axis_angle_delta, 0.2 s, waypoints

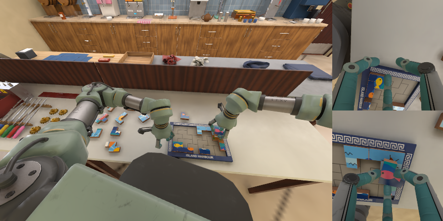R 492 -141 57, 1 0 -100, -15 -99 0, 30, tips 0 -24 146, 19 11 146, -21 12 146. L 347 131 57, 1 0 -100, 51 86 1, 40, tips 0 28 147, 24 -14 146, -24 -14 147. Base. Head 19 48. Camera 101 25 588, 63 22 -75, 32 -95 0

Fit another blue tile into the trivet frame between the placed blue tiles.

right position: -7.5 -1.3 -0.4; rotation: -0.03 0.09 1.00 5.5; gripper: 1.5; thumb: 0.0 1.1 -0.4; index: -1.4 -0.9 -0.7; middle: 1.4 -0.7 -0.6
left position: -0.7 8.8 0.0; rotation: -0.02 0.06 1.00 9.0; gripper: 4.0; thumb: 0.0 0.0 0.0; index: 0.0 0.0 0.0; middle: 0.0 0.0 0.0
base: 0.0 0.0 0.0
